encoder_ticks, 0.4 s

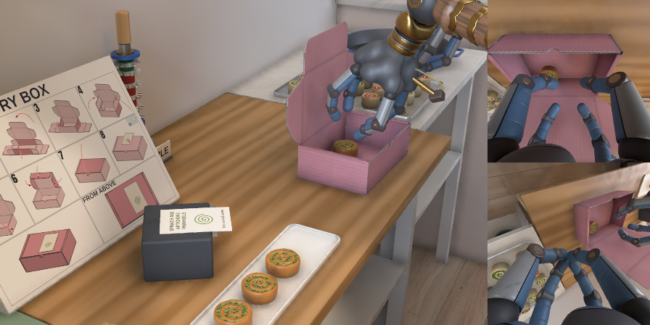R joints -4 1 30 100 33 -95 -51, 584 -304 156, 29 46 -84, 78 39 49, 10, tips 0 -17 176, 8 -2 176, -1 13 176, -9 -2 176. L joints -65 5 33 93 -16 -73 -15, 616 -45 119, 46 -3 -89, -59 73 -33, 63, tips 0 43 178, 40 0 178, 0 -40 177, -40 0 177. Torso joints 625. Base. Camera 158 1192 647, 45 -78 -43, -87 -50 -1
1997,2058,2385,3190,2419,962,1464,10,0,-17,176,8,-2,176,-1,13,176,-9,-2,176,1305,2103,2426,3109,1866,1217,1881,63,0,43,178,40,0,178,0,-40,177,-40,0,177,625,0,0,2048

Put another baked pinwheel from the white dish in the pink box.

1997,2058,2385,3190,2419,962,1464,0,0,-4,171,-8,-1,165,-1,-4,165,7,-2,166,1373,2042,2457,3196,1960,1145,1782,69,0,44,179,45,0,179,0,-45,179,-44,0,179,625,0,0,2048
